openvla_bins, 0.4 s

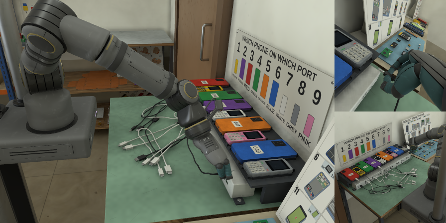R 138 153 652, 35 77 53, 25 47 -85, 0, tips 16 29 91, 16 45 92, 6 38 52. Base. Camera 502, 1 -89 -46

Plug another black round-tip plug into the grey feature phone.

145 127 131 126 131 141 0 128 128 128 128 128 128 128 128 128 128 128 128
